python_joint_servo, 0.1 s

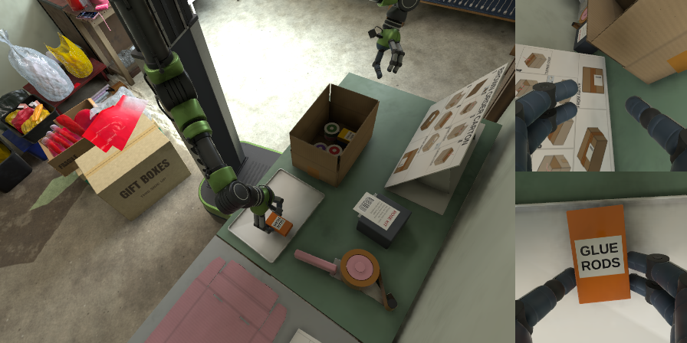R joints 36 -2 70 43 -79 47, 418 -357 47, 25 -5 -97, -19 -98 0, 40, tips 0 -28 144, 12 29 146, -12 29 146. L joints 22 29 43 25 -97 -78, 589 239 206, 25 -87 -43, -61 20 -76, 44, tips 0 31 145, 12 -29 146, -12 -30 146. Torso joints 821. Base. Camera 698 -684 1007, -36 41 -84, 88 44 -16
right.servo_j([0.631, -0.029, 1.218, 0.744, -1.383, 0.815])
right.gripper.move(0.040)
right.move_thumb(0.000, -0.028, 0.144)
right.move_index(0.012, 0.029, 0.146)
right.move_middle(-0.012, 0.029, 0.146)
left.servo_j([0.381, 0.515, 0.752, 0.439, -1.697, -1.357])
left.gripper.move(0.044)
left.move_thumb(0.000, 0.031, 0.145)
left.move_index(0.012, -0.029, 0.146)
left.move_middle(-0.012, -0.030, 0.146)
torso.move(0.821)
base.move(0.000, 0.000, 0.000)

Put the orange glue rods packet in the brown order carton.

right.servo_j([0.503, -0.110, 1.483, 0.724, -1.456, 1.021])
right.gripper.move(0.025)
right.move_thumb(0.000, -0.012, 0.140)
right.move_index(0.012, 0.014, 0.142)
right.move_middle(-0.012, 0.014, 0.142)
left.servo_j([0.381, 0.515, 0.751, 0.439, -1.697, -1.357])
left.move_thumb(0.000, 0.032, 0.145)
left.move_index(0.012, -0.030, 0.147)
